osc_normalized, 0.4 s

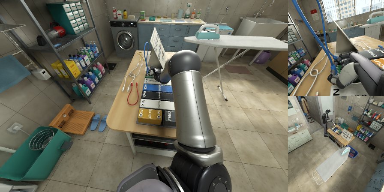R 659 -355 856, 73 50 -47, 56 -83 -1, 3, tips 16 27 91, 19 47 92, 5 38 53, -9 36 47. Base. Head -28 48. Camera 120 -39 1286, 59 -32 -74, -47 -88 0

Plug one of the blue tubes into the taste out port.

[-0.001, -0.006, -0.030, -0.071, -0.047, -0.001, 1.00, 0.018, 0.112, -0.094, 0.025, -0.085, -0.098, 0.000, 0.000, 0.000, 0.000, 0.000, 0.007, 0.000, 0.000, 0.000, 0.000, 0.000]
